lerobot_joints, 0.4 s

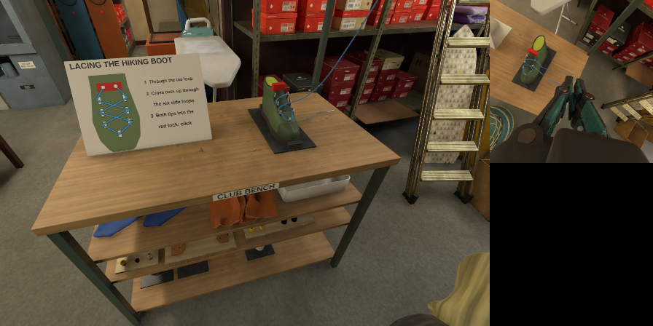R joints 144 68 78 77 -85 -97 3, 703 -652 474, 57 -2 -82, 8 -99 8, 5. Torso joints 412. Camera 130 -30 471, 72 -28 -63, -36 -93 0
{"j1.pos": 143.5, "j2.pos": 67.5, "j3.pos": 78.0, "j4.pos": 77.1, "j5.pos": -85.3, "j6.pos": -96.7, "j7.pos": 3.0, "grip.pos": 5, "t1.pos": 412.2}

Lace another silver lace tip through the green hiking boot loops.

{"j1.pos": 142.0, "j2.pos": 67.6, "j3.pos": 75.2, "j4.pos": 82.3, "j5.pos": -89.9, "j6.pos": -95.8, "j7.pos": 23.9, "grip.pos": 0, "t1.pos": 412.1}
